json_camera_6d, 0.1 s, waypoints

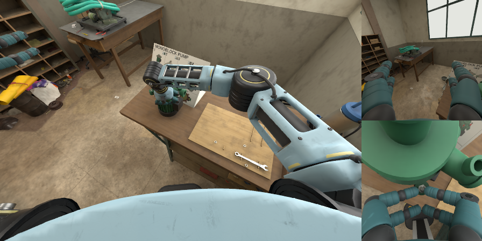R -62 -100 637, 14 28 95, 99 -8 -12, 8, tips 19 -12 108, 19 12 110, -19 8 108, -19 -9 108. L -456 -193 294, -12 -80 59, 98 -2 18, 112, tips 19 66 131, 19 -66 131, -19 -66 131, -19 66 131. Base. Camera 674, 0 -54 -84
{"right": {"position": [-0.062, -0.100, 0.637], "rotation": [-0.042, -0.956, 0.290, 0.989, -0.080, -0.121], "gripper": 0.008, "thumb": [0.019, -0.012, 0.108], "index": [0.019, 0.012, 0.110], "middle": [-0.019, 0.008, 0.108], "ring": [-0.019, -0.009, 0.108]}, "left": {"position": [-0.456, -0.193, 0.294], "rotation": [0.132, -0.602, -0.788, 0.984, -0.015, 0.176], "gripper": 0.112, "thumb": [0.019, 0.066, 0.131], "index": [0.019, -0.066, 0.131], "middle": [-0.019, -0.066, 0.131], "ring": [-0.019, 0.066, 0.131]}, "base": [0.000, 0.000, 0.000]}

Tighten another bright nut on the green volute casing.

{"right": {"position": [-0.050, -0.105, 0.637], "rotation": [-0.681, -0.668, 0.300, 0.718, -0.689, 0.097], "gripper": 0.002, "thumb": [0.019, -0.008, 0.109], "index": [0.019, 0.007, 0.109], "middle": [-0.019, 0.004, 0.109], "ring": [-0.019, -0.005, 0.109]}, "left": {"position": [-0.455, -0.193, 0.294], "rotation": [0.133, -0.602, -0.788, 0.984, -0.015, 0.177], "gripper": 0.112, "thumb": [0.019, 0.066, 0.131], "index": [0.019, -0.066, 0.131], "middle": [-0.019, -0.066, 0.131], "ring": [-0.019, 0.066, 0.131]}, "base": [0.000, 0.000, 0.000]}
